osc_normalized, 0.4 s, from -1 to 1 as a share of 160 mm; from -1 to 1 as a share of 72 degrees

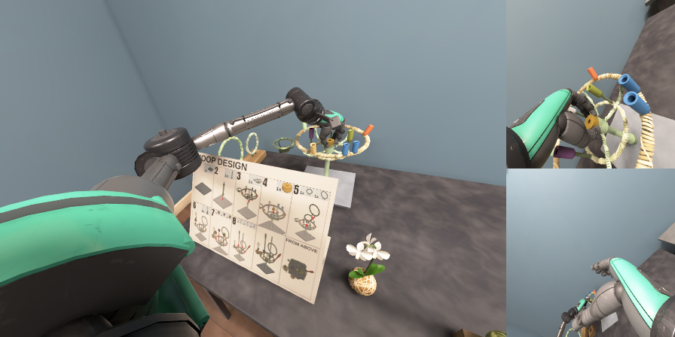R 471 -223 535, 12 99 4, 99 -12 -5, 96, tips 15 -12 123, 21 106 124, 4 106 125, -13 107 122, -28 104 102. L 683 330 203, 22 10 -97, -94 27 -19, 21, tips 17 -28 124, 23 -62 125, 6 -66 125, -10 -40 59, -21 -40 53. Base. Head 48 28. Camera 152 68 520, 48 66 -57, 73 -67 -15

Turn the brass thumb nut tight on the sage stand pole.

[0.000, 0.000, 0.000, 0.000, 0.000, 0.000, -1.00, 0.000, 0.000, 0.000, 0.000, 0.000, 0.000, 0.000, 0.000, 0.000, 0.000, 0.000, 0.000, 0.000, 0.000, 0.000, -0.007, 0.007, 0.005, -0.003, -0.006, -0.386, 0.87, 0.000, 0.000, 0.000, 0.000, 0.000, 0.000, 0.000, 0.000, 0.000, 0.001, -0.006, -0.008, -0.002, -0.007, -0.011, 0.000, 0.000, 0.000, 0.000, 0.000]
